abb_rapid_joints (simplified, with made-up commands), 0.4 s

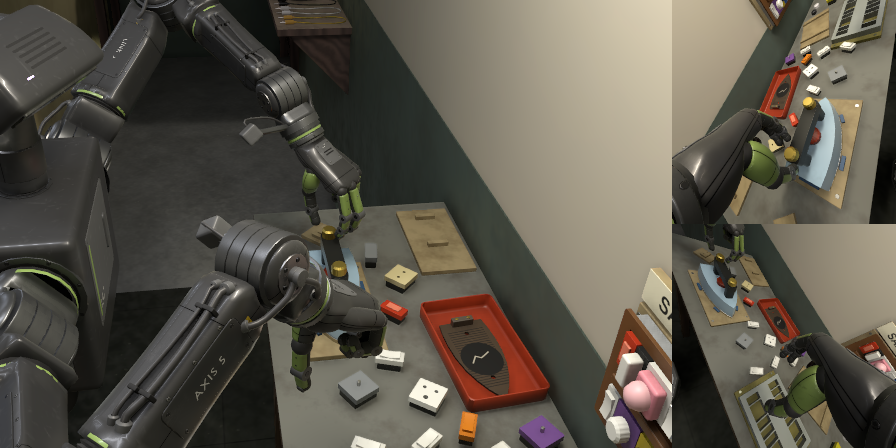R joints 129 78 -95 120 108 -78 11, 378 -275 213, 0 0 -100, 82 57 0, 68, tips 15 5 125, 24 88 126, 6 89 126, -10 40 66, -21 39 59. L joints 144 42 -136 118 110 -35 20, 437 117 135, 0 1 -100, -73 68 1, 36, tips 15 -22 124, 23 -72 126, 6 -73 125, -10 -40 66, -22 -39 60. Torso joints 270. Base. Camera 271 -856 782, 15 82 -55, 99 -16 3
T_ROB_R: MoveAbsJ [128.7,78.3,-94.6,119.8,107.6,-78.1,11.2], v10, fine, tool0;
T_ROB_R: g_MoveTo 68.1;
T_ROB_R: Set_thumb [15.3,5.2,124.7];
T_ROB_R: Set_index [24.1,88.1,125.7];
T_ROB_R: Set_middle [6.1,88.5,125.5];
T_ROB_R: Set_ring [-9.7,40.2,65.6];
T_ROB_R: Set_little [-21.4,39.4,59.2];
T_ROB_L: MoveAbsJ [143.5,41.6,-135.6,118.4,109.5,-35.3,20.2], v10, fine, tool0;
T_ROB_L: g_MoveTo 35.8;
T_ROB_L: Set_thumb [15.0,-21.7,124.4];
T_ROB_L: Set_index [23.4,-72.1,125.6];
T_ROB_L: Set_middle [6.5,-73.0,125.1];
T_ROB_L: Set_ring [-9.9,-40.3,65.9];
T_ROB_L: Set_little [-21.6,-39.3,59.7];
Set_torso [270.3];
Set_base [0.0,0.0,0.0];

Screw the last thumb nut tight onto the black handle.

T_ROB_R: MoveAbsJ [128.7,78.4,-94.6,119.9,107.6,-78.0,11.2], v10, fine, tool0;
T_ROB_R: g_MoveTo 68.2;
T_ROB_R: Set_thumb [15.2,4.7,124.7];
T_ROB_R: Set_index [24.2,88.3,125.7];
T_ROB_R: Set_middle [6.1,89.4,125.5];
T_ROB_R: Set_little [-21.0,39.5,59.3];
T_ROB_L: MoveAbsJ [148.1,34.3,-139.9,123.8,89.9,-37.4,63.1], v80, fine, tool0;
T_ROB_L: Set_thumb [14.8,-21.8,124.4];
T_ROB_L: Set_index [23.4,-72.0,125.6];
T_ROB_L: Set_middle [6.5,-72.9,125.1];
T_ROB_L: Set_ring [-10.0,-40.2,65.9];
T_ROB_L: Set_little [-21.4,-39.3,59.7];
Set_base [0.0,0.1,0.0];
